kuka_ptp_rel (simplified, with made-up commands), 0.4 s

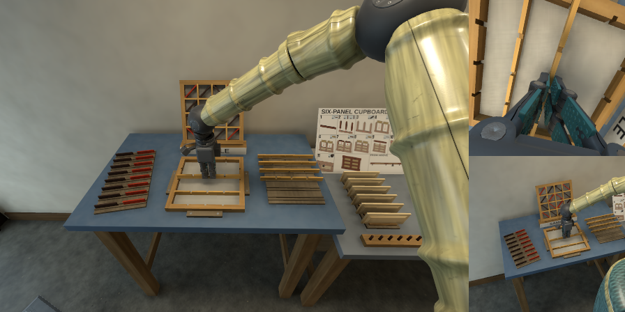R joints 126 -3 48 95 131 52 -28, 703 183 56, 0 0 -100, 99 13 0, 5. Torso joints 593. Base. Camera 173 12 604, 76 11 -64, 14 -99 0

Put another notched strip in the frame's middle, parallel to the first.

PTP_REL {A1 -0.09, A2 -0.10, A3 0.03, A4 -0.16, A5 0.01, A6 0.07, A7 -0.01}
GRIP(0.0)
